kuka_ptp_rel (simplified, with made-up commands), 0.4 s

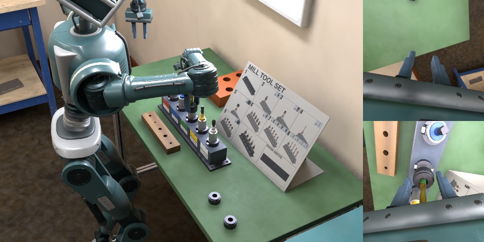R joints 100 18 -108 107 -85 73 -46, 385 -23 960, 0 -1 -100, 74 67 0, 50. L joints 114 109 -102 128 -90 103 -88, 258 449 1027, -1 0 -100, -95 30 1, 34. Torso joints 431. Base. Camera 35 -1440 2014, 17 77 -61, 98 -21 0

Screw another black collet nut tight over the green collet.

R: PTP_REL {A1 -0.89, A2 0.23, A3 0.96, A4 -0.10, A5 -0.57, A6 0.83, A7 -44.89}
L: PTP_REL {A1 0.06, A2 -0.04, A3 0.11, A4 -0.03, A5 0.10, A6 0.14, A7 0.02}
SET_torso({t1 -0.8})
